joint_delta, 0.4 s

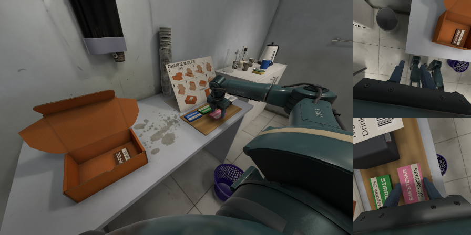R joints 84 80 -90 88 -110 86 -82, 423 -580 33, 1 -34 -94, -100 -3 0, 56. L joints 147 68 -99 131 -53 104 -114, 277 251 282, 17 0 -99, 0 -100 0, 40. Torso joints 245. Base. Head -35 37. Camera 100 -51 437, 65 -46 -61, -58 -82 0

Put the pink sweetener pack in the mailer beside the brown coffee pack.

R555507558597541596411495 B500500500
